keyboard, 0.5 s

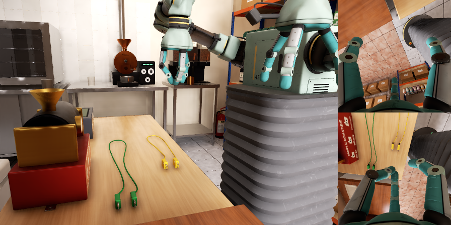R 17 57 712, -6 99 8, 99 7 -10, 23, tips 0 -7 146, 37 22 146, -7 5 146. L 246 31 449, 0 100 0, -36 0 93, 142, tips 0 82 147, 71 -41 147, -71 -41 147. Base. Camera 1209, 0 22 98, 100 -1 0

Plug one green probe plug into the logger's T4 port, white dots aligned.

R> a22 f12 s39 i1 q32 j4 x2
